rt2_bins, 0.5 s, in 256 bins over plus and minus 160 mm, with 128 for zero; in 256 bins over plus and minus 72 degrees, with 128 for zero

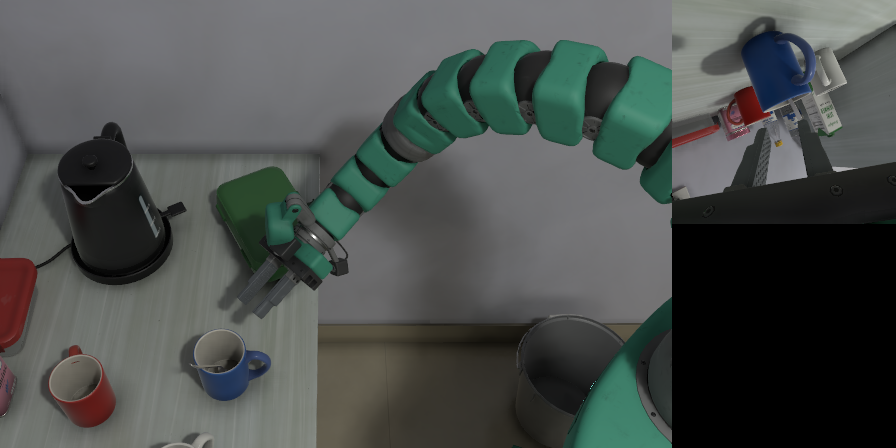R 597 244 133, 0 93 -37, -98 7 18, 31. Camera 78 594 1083, 44 -45 -78, -71 -70 0

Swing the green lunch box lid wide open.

0 147 34 130 131 177 101 142
